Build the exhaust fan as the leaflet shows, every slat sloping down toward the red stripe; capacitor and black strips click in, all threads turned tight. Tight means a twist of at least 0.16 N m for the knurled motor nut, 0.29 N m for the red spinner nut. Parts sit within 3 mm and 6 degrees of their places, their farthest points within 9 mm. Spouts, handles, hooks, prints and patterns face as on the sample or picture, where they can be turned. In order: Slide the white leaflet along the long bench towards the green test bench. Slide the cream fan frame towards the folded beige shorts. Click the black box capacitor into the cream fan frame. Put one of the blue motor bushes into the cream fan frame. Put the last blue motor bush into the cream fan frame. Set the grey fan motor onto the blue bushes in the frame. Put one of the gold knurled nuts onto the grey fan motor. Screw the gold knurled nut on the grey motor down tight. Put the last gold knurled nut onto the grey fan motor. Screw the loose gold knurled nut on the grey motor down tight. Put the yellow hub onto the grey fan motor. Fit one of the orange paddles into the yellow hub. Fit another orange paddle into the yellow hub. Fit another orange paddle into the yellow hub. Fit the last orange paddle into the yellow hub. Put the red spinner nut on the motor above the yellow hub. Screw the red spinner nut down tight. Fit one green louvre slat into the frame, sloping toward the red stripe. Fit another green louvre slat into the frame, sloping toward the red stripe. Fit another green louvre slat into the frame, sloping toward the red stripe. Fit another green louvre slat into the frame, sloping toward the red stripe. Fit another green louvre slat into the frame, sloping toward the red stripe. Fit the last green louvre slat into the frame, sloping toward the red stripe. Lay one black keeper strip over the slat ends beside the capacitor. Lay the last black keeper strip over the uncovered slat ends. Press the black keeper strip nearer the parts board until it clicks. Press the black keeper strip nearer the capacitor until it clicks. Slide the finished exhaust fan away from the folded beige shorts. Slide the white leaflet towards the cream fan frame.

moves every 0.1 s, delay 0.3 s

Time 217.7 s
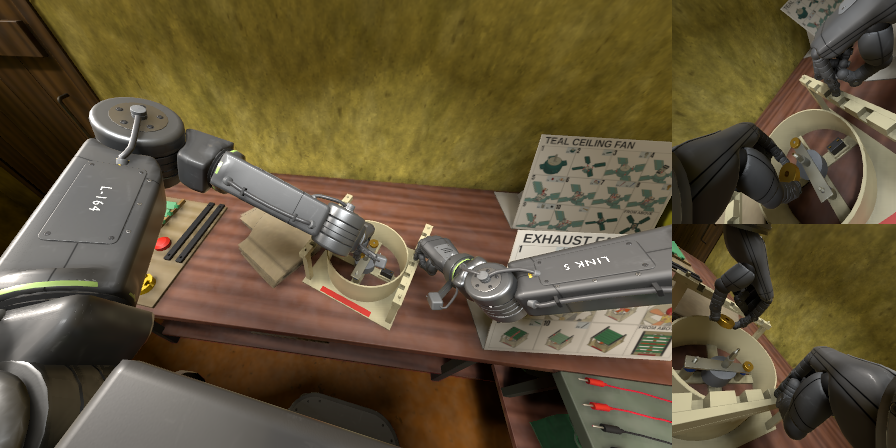C549 R546620324491594534476465590000t518537568i514543605m505537563r491534555l481532550e605533271 L514622329499600500450500413012t513479604i513446605m505462552r491465547l482465543e434547322 E514549

L499512500500501500500
L499506500
Ri500505501
hold
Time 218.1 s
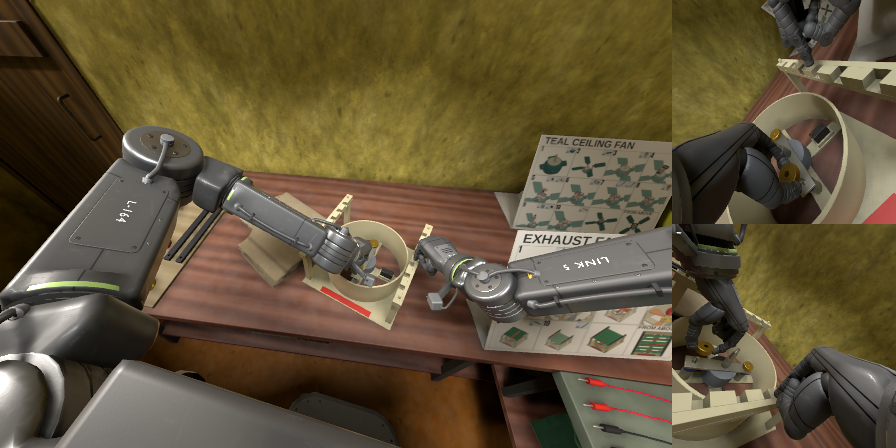C549 R546620324491594534476465590000t518537568i514543605m505537563r491534555l481532550e605533271 L514635329500600500443500418012t513479604i513446605m505462552r491465547l482465543e434556323 E514549

hold
hold
Ri499505501
hold
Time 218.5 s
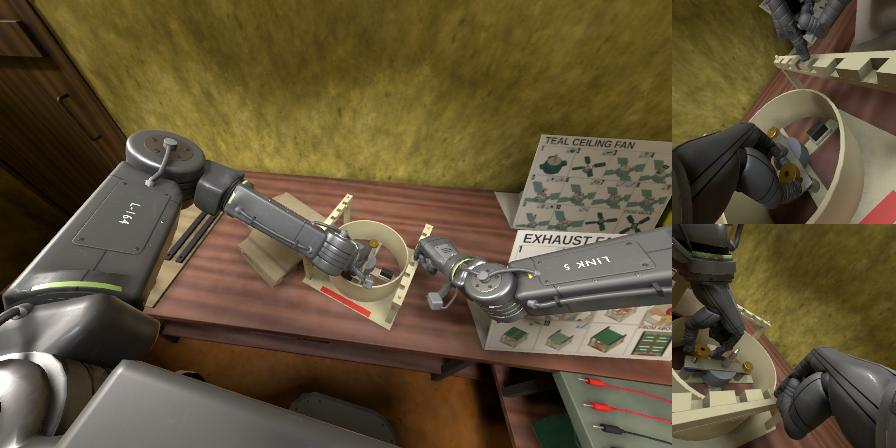C549 R546620324491594534476465590000t518537568i514543605m505537563r491534555l481532550e605533271 L513637329500600500443500418012t513479604i513446605m505462552r491465547l482465543e434557323 E514549

hold
hold
hold
L499500501
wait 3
L501502501501500502500
L501504501501500503500
hold
L501502500
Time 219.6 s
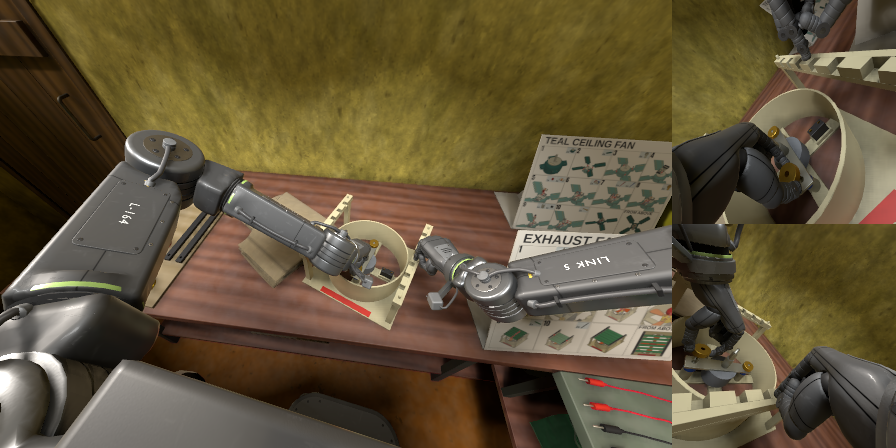C549 R546620324491594534476465590000t518537568i514543605m505537563r491534555l481532550e605533271 L513637329500600500443500418012t513479604i513446605m505462552r491465547l482465543e434557323 E514549

L500501500500500501500
hold
hold
hold
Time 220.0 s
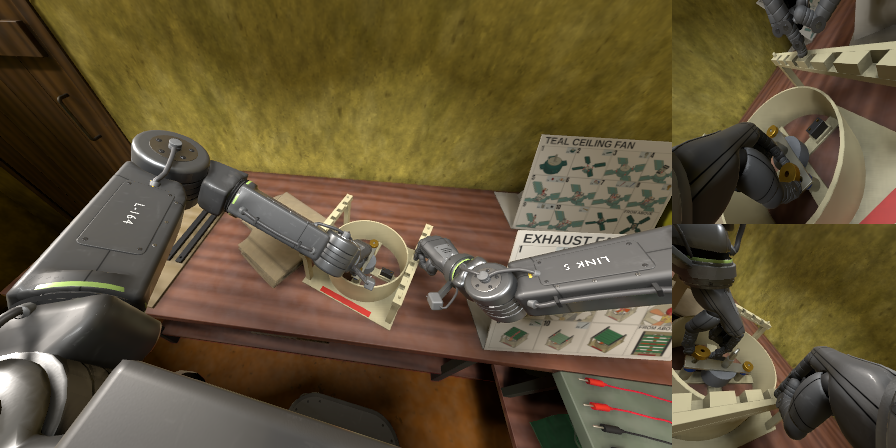C549 R546620324491594534476465590000t518537568i514543605m505537563r491534555l481532550e605533271 L513638329497600501443499418012t513479604i513446605m505462552r491465547l482465543e436557323 E514549

hold
L500500500501500501500
L501501500503501503500
L501502500503501504500
L501505500
L500506500
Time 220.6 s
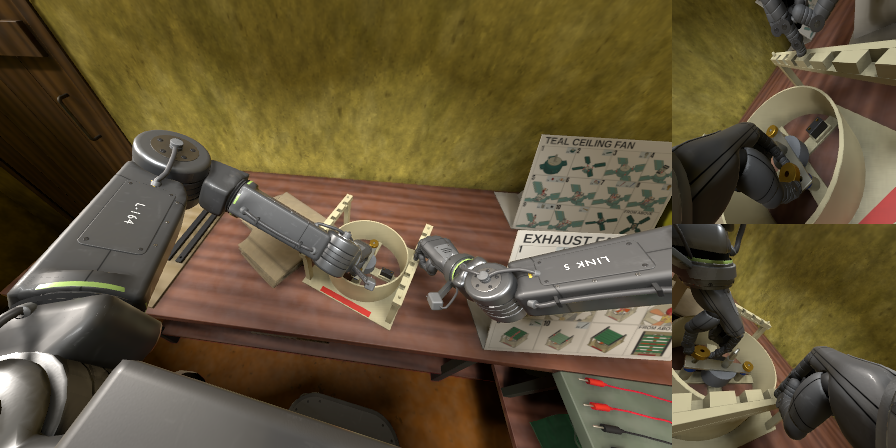C549 R546620324491594534476465590000t518537568i514543605m505537563r491534555l481532550e605533271 L513638329496600501443499418012t513479604i513446605m505462552r491465547l482465543e436557323 E514549

L500507500
L500508500
L500507500
hold
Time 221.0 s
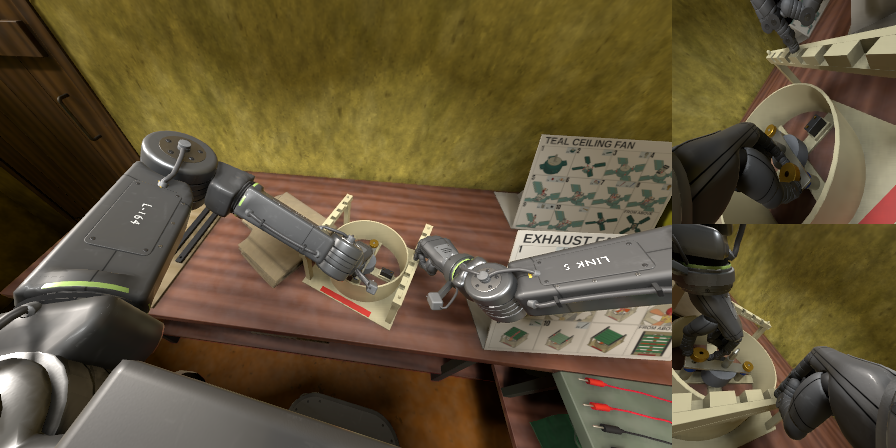C549 R546620324491594534476465590000t518537568i514543605m505537563r491534555l481532550e605533271 L513639329493600504442499418012t513479604i513446605m505462552r491465547l482465543e438558324 E514549

hold
L499502501
L500500501
hold
L500500500
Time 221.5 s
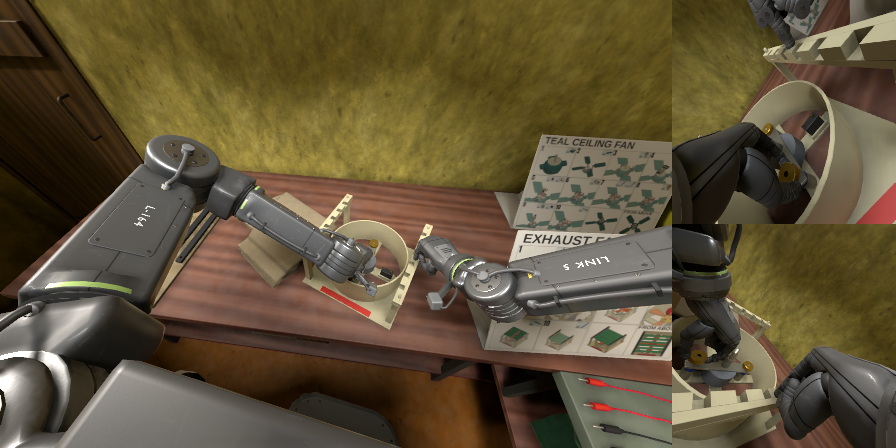C549 R546620324491594534476465590000t518537568i514544606m505537563r491534555l481532550e605533271 L514641329493600504442499419012t513479604i513446605m505462552r491465547l482465543e439559324 E514549

hold
Ri500503500
Ri500503500
Ri500502500 Le496507499
Le486523496
Ri500502500 Le479541491
Ri500502500 Le475552486
Ri500501500 Le477556482
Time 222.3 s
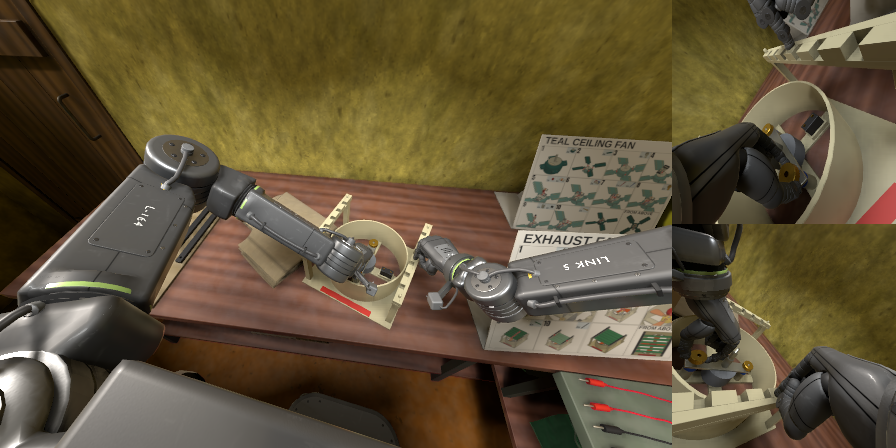C549 R546620324491594534476465590000t518537568i514544606m505537563r491534555l481532550e605533271 L514641329493600504442499418012t513479604i513446605m505462552r491465547l482465543e438559323 E514549

Le480557478
Le484557475
Ri500501499 Le489556472
Ri500500499 L499501500501501500500e492553470
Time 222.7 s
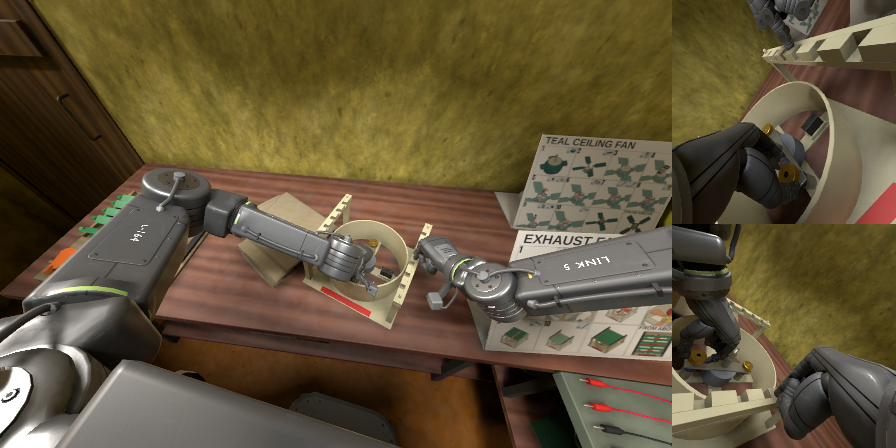C549 R546620324491594534476465590000t518537568i514544606m505537563r491534555l481532550e605533270 L514641329493600503442499419012t512479604i513446605m505462552r491465547l482465543e432573320 E514549

L499501500501514500500e487533476
Ri500500499 L499501499500532500500
L498501498500547500500e476489496
Ri500499499 L498501498500554500500
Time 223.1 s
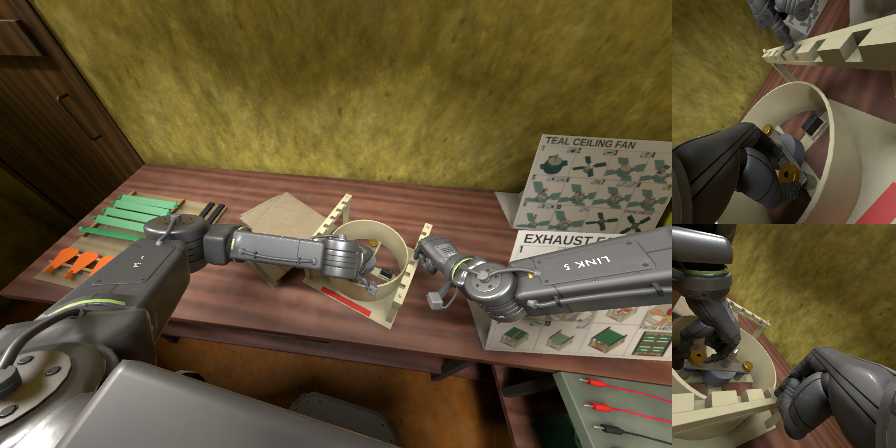C549 R546620324491594534476465590000t518537568i514544606m505537563r491534555l481532550e605533270 L514640329493600503442499419012t512479604i513446605m505462552r491465547l482465543e427591311 E514549

Ri500499499 L498500498500557499500
Ri500499499 L498500498500558499500
Ri500499499 L498500499500557499500
Ri500499499 L498500500500557499500
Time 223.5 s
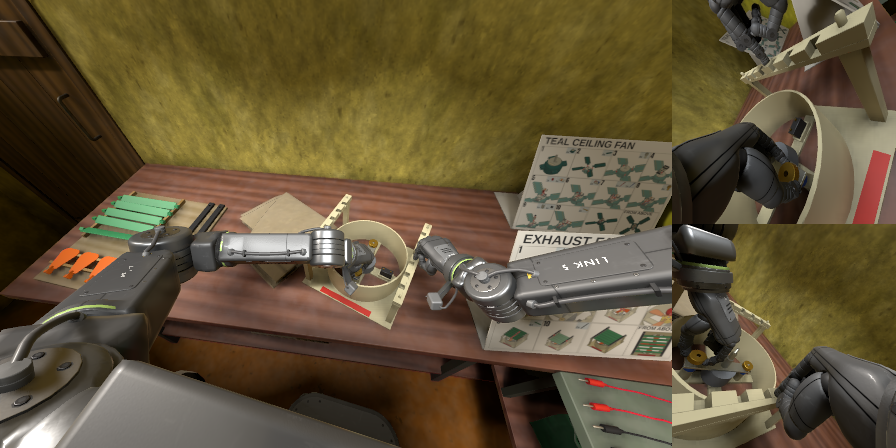C549 R546620325491594534476465590000t518537568i514544606m505537563r491534555l481532550e605533271 L513641328494600506413498450011t513478604i513446605m505462552r491465547l482465543e421591309 E514549

Ri500499499 L498500500500557499500
Ri500499499 L498500500499557499500t501491498i502509498r500499500
L499499499499544499500t500496499i501504499
Ri500498499 L500499499499527499500t500501500i500501500r500501500
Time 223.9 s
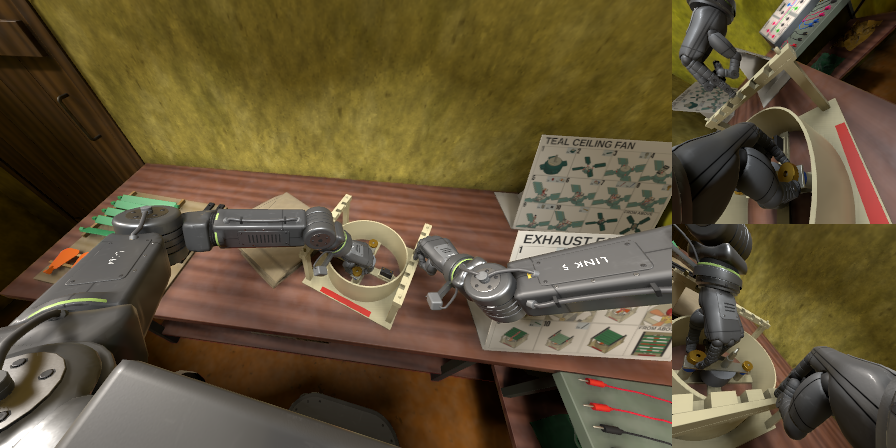C549 R546620324491594534476465590000t518537568i514544605m505537563r491534555l481532550e605533271 L513641328499600509401498512011t512478604i513446605m505462552r491465547l482465543e420582313 E514549

L500500499t500501500i500499500r500501500
Lt500502500i500498500
Lt499502500i500498500
Lt500504500i500496500
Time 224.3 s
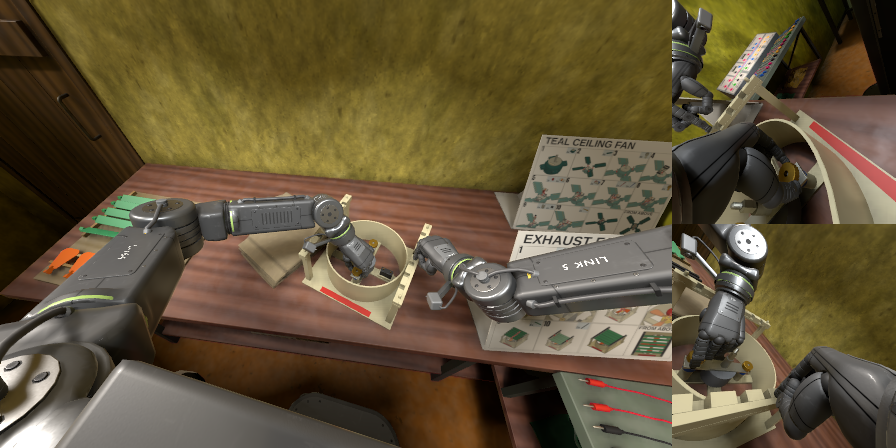C549 R546620324491594534476465590000t518537568i514543605m505537563r491534555l481532550e605533271 L513641328504600507420499560013t512479604i513445605m505462552r491464547l482465543e426582315 E514549

Lt500503500i500495500m500500502r500500501l500501501
Lt500501500m500501505r500501503
Ri500498499 Lr500501506l501502504
Lm500500505l500501503
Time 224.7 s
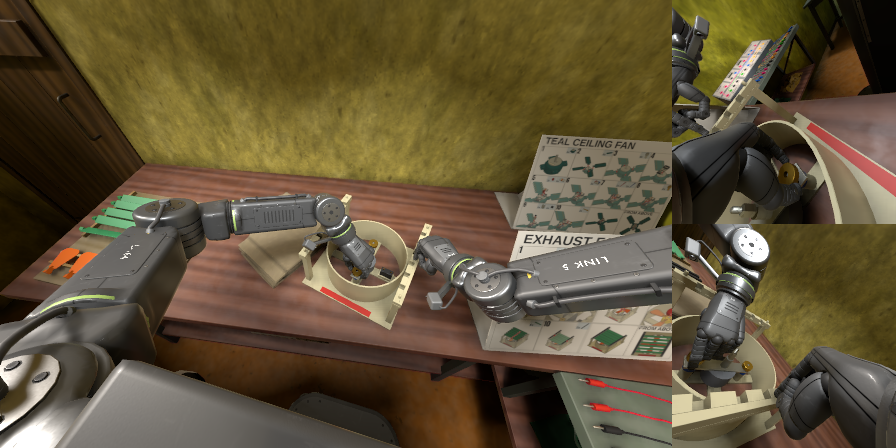C549 R546620324491594534476465590000t518537568i514543605m505537563r491534555l481532550e605533271 L513641328505600507422499563017t512482604i513442606m505462552r491465547l482465543e427582315 E514549

Lm500500505l501501505
Lr500500502
Lm500501503r500500502l501500503
Lm500500501
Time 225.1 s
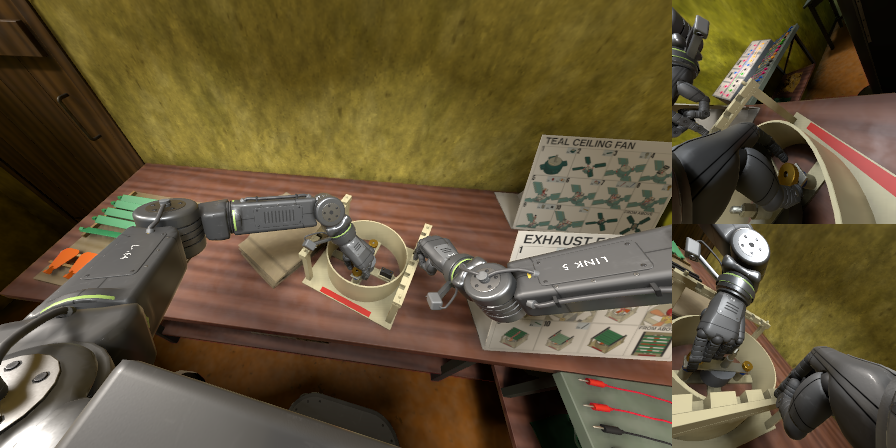C549 R546620324491594534476465590000t518537568i514543605m505537563r491534555l481532550e605533271 L513641328505600507422499562020t512483604i513438605m505463558r491466552l482467546e427582315 E514549

Lm500500501r500500501l500500501
L501500499r500500501
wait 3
L502500500499494501500t500505501i500496500
L504500500498487501500t500510501i500490500
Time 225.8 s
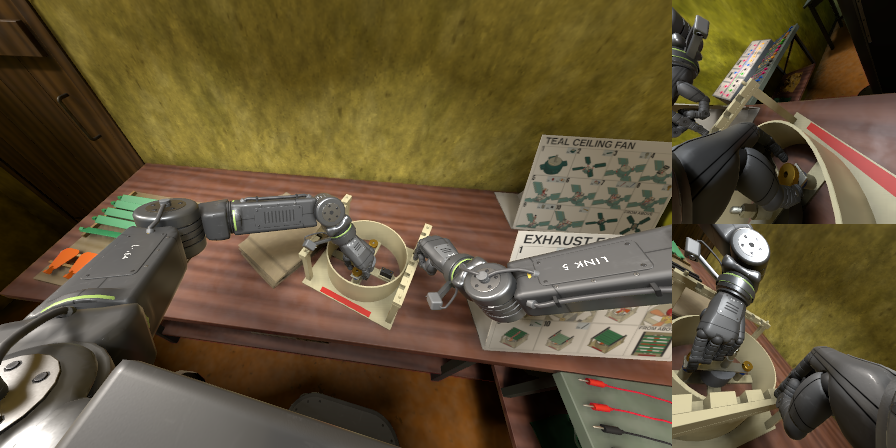C549 R546620324491594534476465590000t518537568i514543605m505537563r491534555l481532550e605533271 L513641328505600507422499562019t512483604i513438606m505463562r492466555l482467550e427582316 E514549

L506500500497481502500t501514500i500486500
L507500501496477501500
L508500501496475501500
L508500501496475501500t500502500
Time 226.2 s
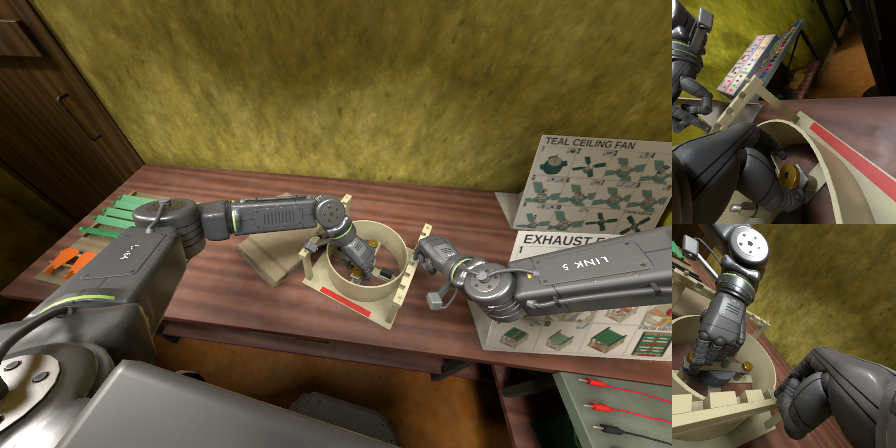C549 R546620324491594534476465590000t518537568i514543605m505537563r491534555l481532550e605533271 L513641328503600506417499556030t512490605i513431606m505463562r492466555l482467550e427582315 E514549

L507500500497477501500
L507500501497481500500
L509500504498487500500
L512500508
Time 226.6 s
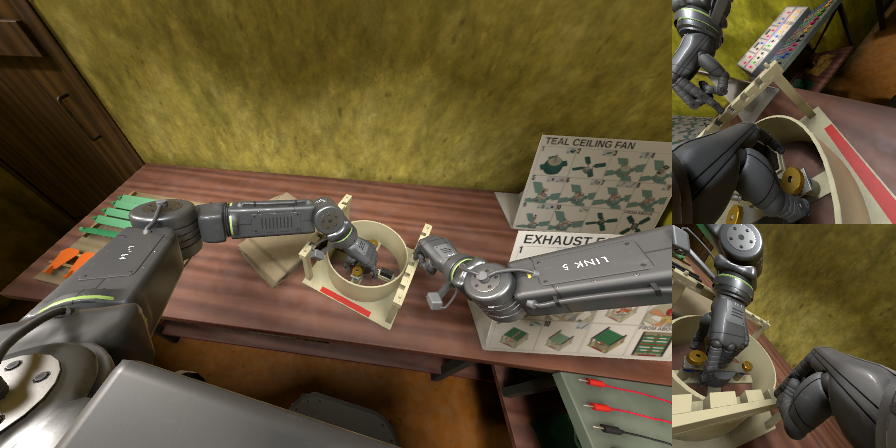C549 R546620324491594534476465590000t518537568i514543605m505537563r491534555l481532550e605533271 L516641328500600502405500532042t513498605i513423606m505463562r492466555l482467550e425582315 E514549

L515500508
L516500506
L516500501t499497500
Ri500499499 L516500497
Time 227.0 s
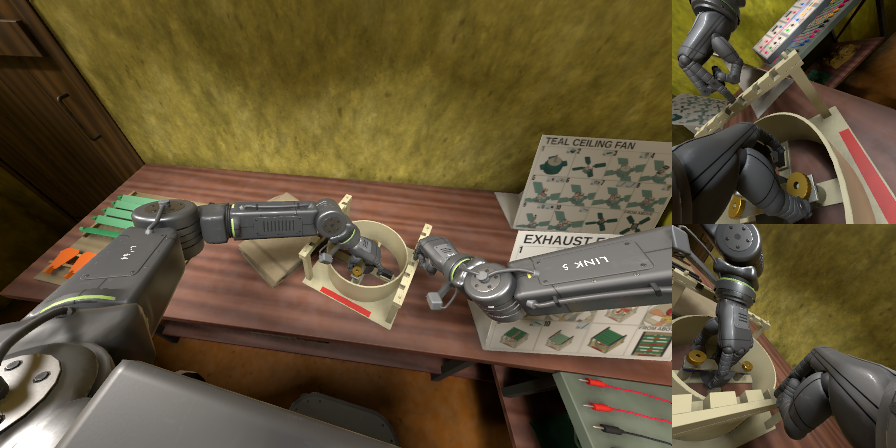C549 R546620324491594534476465590000t518537568i514543605m505537563r491534555l481532550e605533271 L519641329500600500402500518043t514499605i513423606m505463562r492466555l482467550e426582315 E514549

L513499493t502495501
Ri500500499 L510499489t504495501e507498503
L506500486t506495501
L501500485
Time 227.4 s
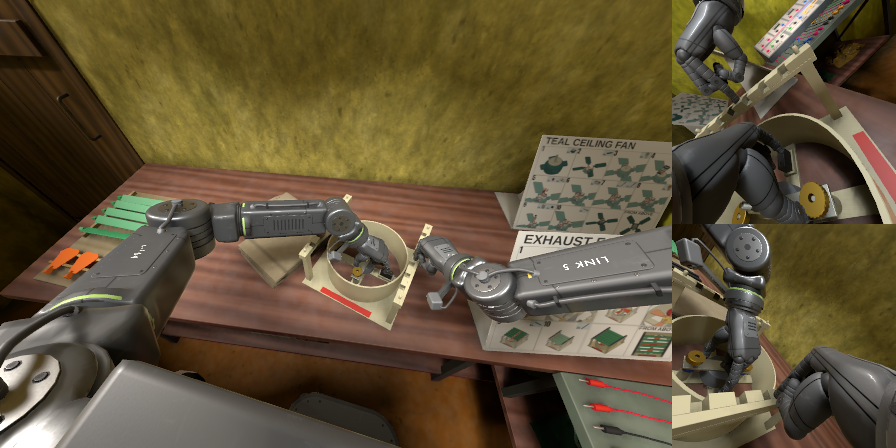C549 R546620324491594534476465590000t518537568i514542605m505537563r491534555l481532550e605533270 L523641330500600500402500517045t509501604i513423606m505463562r492466555l482467550e431583316 E514549

L496501485t509499501
Ri500501500 L491501487t510503500
L488501492t508506500
L486501497t504508499
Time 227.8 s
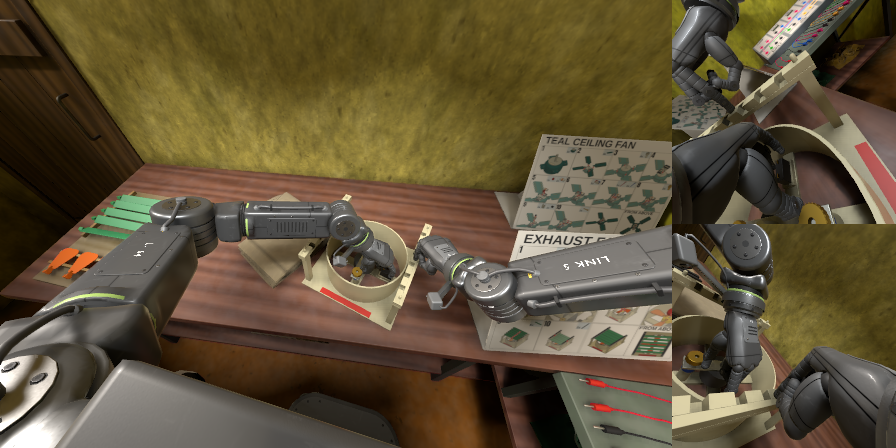C549 R546620324491594534476465590000t518537568i514542605m505537563r491534555l481532550e605533270 L525641326500600500402500518036t509492605i513423606m505463562r492466555l482467550e432582317 E514549

L486501502t501508499
L487501506t498507499
L490500510t496506499
L494500513t495505500
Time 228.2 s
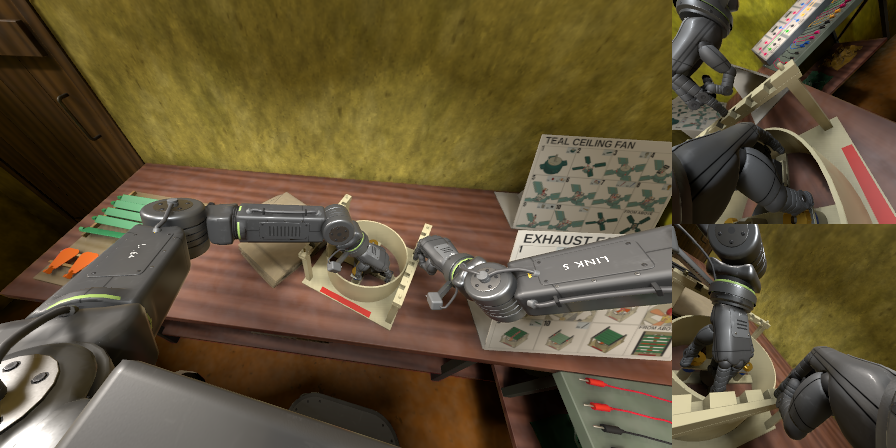C549 R546620324491594534476465590000t518537568i514543605m505537563r491534555l481532550e605533271 L522641324500600500402500517039t519495605i513423606m505463562r492466555l482467550e429582316 E514549

L499500514t494503500
L504500513t494501500
L509500510t495499500
L512500507t496497500
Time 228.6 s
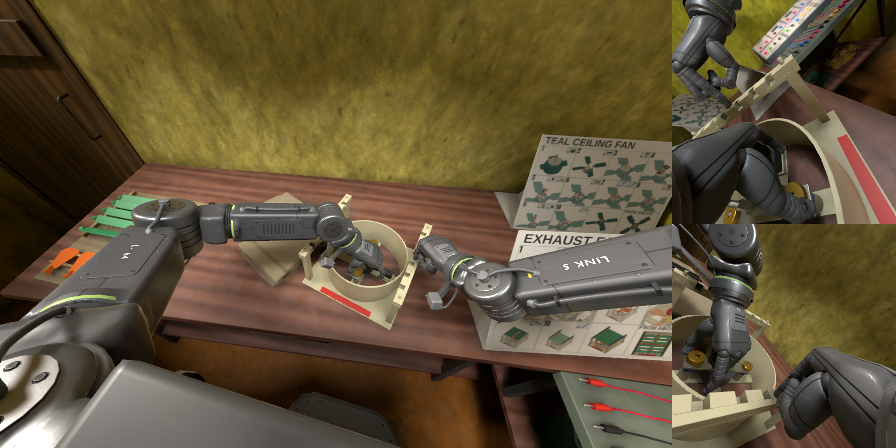C549 R546620325491594534476465590000t518537568i514543605m505537563r491534555l481532550e605533271 L519641327500600500402500517046t516502604i513423606m505463562r492466555l482467550e426582315 E514549

L514500503t497496500
L514500498t498495500
L513500494t500494501
L510500490t503494501
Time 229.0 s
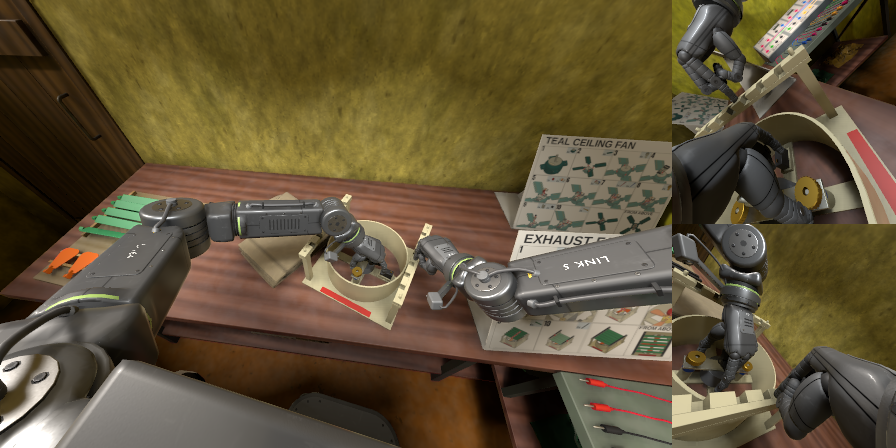C549 R546620324491594534476465590000t518537568i514543605m505537563r491534555l481532550e605533271 L521641330500600500402500517047t511503604i513423606m505463562r492466555l482467550e429582316 E514549

L506500487t505494501
L501500485t507495501
Ri500501500 L496501485t508498501
L491501487t509502500e490498498
